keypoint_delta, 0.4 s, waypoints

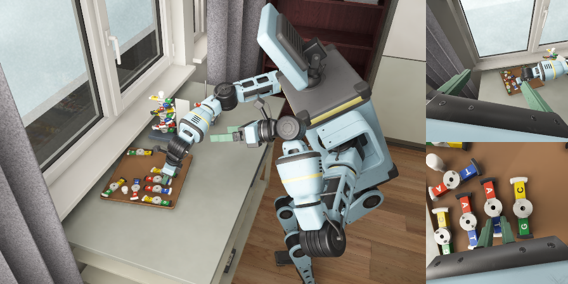R -204 1120 1191, -34 94 7, 20 0 98, 17. L 34 666 910, -88 33 34, 45 34 83, 110. Base. Camera 1140, 0 61 79, 100 0 0

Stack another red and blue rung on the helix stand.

R506445511506501525503501491 B500500500
